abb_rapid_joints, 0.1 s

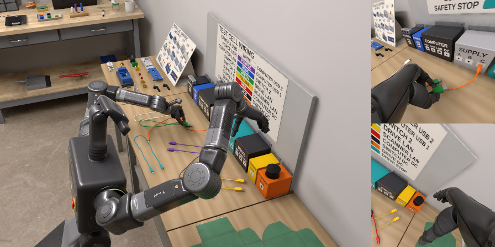R joints 130 21 -77 65 -100 97 -137, 593 -118 374, 0 0 -100, 100 0 0, 96, tips 15 -12 123, 21 106 124, 4 106 125, -13 107 122, -28 104 102. L joints 124 79 -119 115 51 -64 111, 535 413 64, 36 -26 -90, -58 -81 0, 4, tips 15 -33 124, 16 -58 125, 6 -45 63, -10 -42 56, -22 -42 51. Torso joints 187. Base. Camera 4 -1021 1183, 29 75 -59, 93 -36 0
T_ROB_R: MoveAbsJ [129.9,21.4,-77.4,65.4,-99.5,97.1,-137.1], vmax, fine, tool0;
T_ROB_R: g_MoveTo 96.0;
T_ROB_R: Set_thumb [15.0,-12.0,123.1];
T_ROB_R: Set_index [21.1,105.6,124.2];
T_ROB_R: Set_middle [4.0,106.3,125.3];
T_ROB_R: Set_ring [-12.5,106.7,121.6];
T_ROB_R: Set_little [-28.1,104.3,102.2];
T_ROB_L: MoveAbsJ [123.9,78.7,-118.9,115.0,50.7,-64.3,110.5], vmax, fine, tool0;
T_ROB_L: g_MoveTo 3.9;
T_ROB_L: Set_thumb [15.0,-32.7,124.1];
T_ROB_L: Set_index [15.8,-57.9,125.4];
T_ROB_L: Set_middle [6.3,-45.3,62.9];
T_ROB_L: Set_ring [-10.4,-41.9,56.0];
T_ROB_L: Set_little [-21.9,-41.8,51.1];
Set_torso [187.0];
Set_base [0.0,0.0,0.0];

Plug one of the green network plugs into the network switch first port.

T_ROB_R: MoveAbsJ [129.9,21.5,-77.4,65.4,-99.5,97.0,-137.2], vmax, fine, tool0;
T_ROB_R: Set_thumb [14.9,-12.0,123.1];
T_ROB_L: MoveAbsJ [123.0,75.0,-118.4,115.2,49.8,-67.8,116.6], vmax, fine, tool0;
T_ROB_L: g_MoveTo 0.0;
T_ROB_L: Set_thumb [16.5,-50.6,118.1];
T_ROB_L: Set_index [18.8,-39.7,118.3];
T_ROB_L: Set_middle [6.3,-45.5,63.0];
T_ROB_L: Set_ring [-10.0,-41.5,56.4];
T_ROB_L: Set_little [-21.5,-41.9,50.9];
Set_base [0.0,0.1,0.0];
